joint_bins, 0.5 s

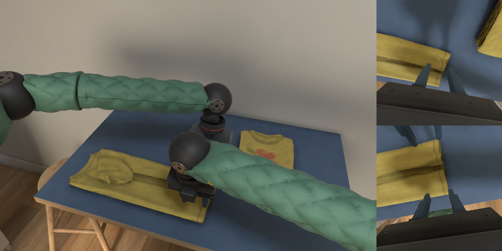R joints 95 42 -91 123 -97 88 77, 660 -87 79, 20 2 -98, 8 -100 0, 44. L joints 99 18 -98 86 110 -89 -109, 787 -77 76, -20 -1 -98, 8 -100 0, 41. Torso joints 476. Camera 239 -243 669, 73 30 -61, 38 -92 0

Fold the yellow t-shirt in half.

119 127 123 128 117 123 131 101 122 129 123 130 123 135 127 96 128
